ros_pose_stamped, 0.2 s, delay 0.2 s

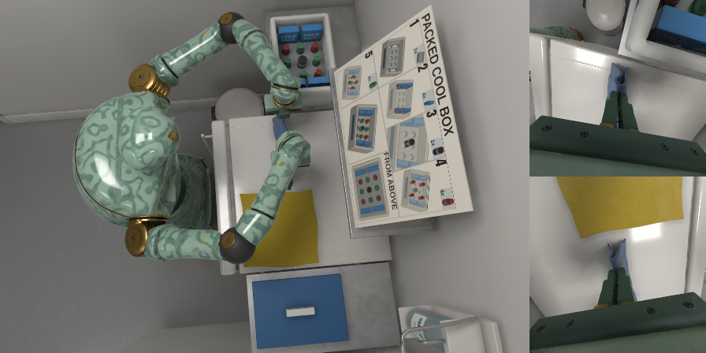R 558 -37 127, 0 -1 -100, -100 -6 0, 4. L 547 140 127, -1 0 -100, 100 6 -1, 4. Base. Camera 470 -306 1277, 1 21 -98, 100 -5 0
right_pose: {position: {x: 0.5582, y: -0.0374, z: 0.1268}, orientation: {x: 0.726, y: -0.687, z: 0.005, w: 0.002}}
right_gripper: {position: 0.0042}
left_pose: {position: {x: 0.5472, y: 0.1399, z: 0.1266}, orientation: {x: -0.687, y: -0.727, z: 0.005, w: 0.005}}
left_gripper: {position: 0.0042}
base: {forward: 0.0000, left: 0.0000, turn_left: 0.000}

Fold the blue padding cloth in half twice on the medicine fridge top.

right_pose: {position: {x: 0.5798, y: -0.0377, z: 0.1375}, orientation: {x: 0.722, y: -0.692, z: 0.005, w: 0.002}}
right_gripper: {position: 0.0025}
left_pose: {position: {x: 0.5713, y: 0.1397, z: 0.1375}, orientation: {x: -0.691, y: -0.723, z: 0.001, w: 0.002}}
left_gripper: {position: 0.0000}
